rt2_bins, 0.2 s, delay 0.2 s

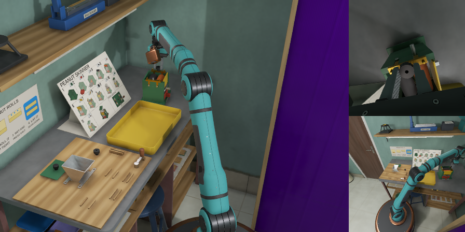R 858 326 169, 0 0 -100, -26 -96 0, 26. Base. Camera -1182 162 1146, 84 3 -54, 5 -100 2

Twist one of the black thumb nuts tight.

0 128 128 128 128 128 45 255 128 128 128
